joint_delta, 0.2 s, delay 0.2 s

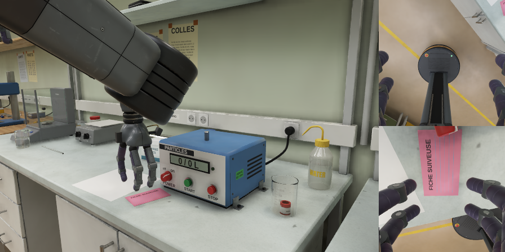R joints 43 43 -40 62 -124 87 -25, 687 -375 950, -1 0 -100, -86 -51 1, 72, tips 22 -45 176, 22 45 176, -22 46 176, -22 -45 176. L joints 112 26 -93 89 -71 97 -27, 535 -28 1359, 0 0 -100, 0 -100 0, 151, tips 22 88 176, 22 -88 176, -22 -88 176, -22 88 176. Torso joints 831. Camera -144 -481 1270, 98 -7 -19, -8 -100 -2

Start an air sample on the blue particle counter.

R495496498492498485498501t500499500i500501500m500500500r500500500 L499500500499500500499500
